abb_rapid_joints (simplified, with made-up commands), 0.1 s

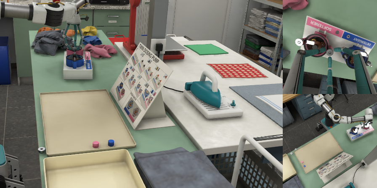R joints 82 7 -77 61 -103 96 -12, 595 86 127, 0 0 -100, -42 -91 0, 33, tips 0 -23 200, 19 11 200, -20 11 200. Torso joints 414. Base. Camera 61 -1924 752, 41 82 -40, 91 -42 7
MoveAbsJ [82.0,6.6,-77.5,61.3,-103.4,96.0,-12.3], v10, fine, tool0;
g_MoveTo 32.6;
Set_thumb [0.0,-23.1,200.0];
Set_index [19.4,11.2,199.7];
Set_middle [-19.6,11.3,199.7];
Set_torso [414.1];
Set_base [0.0,0.0,0.0];

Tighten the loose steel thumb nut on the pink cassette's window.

MoveAbsJ [82.9,6.8,-79.3,61.3,-101.8,94.9,-45.5], v80, fine, tool0;
g_MoveTo 32.8;
Set_thumb [0.0,-23.0,200.1];
Set_index [19.2,10.6,199.6];
Set_middle [-19.6,10.9,199.7];
Set_base [0.0,0.1,0.0];
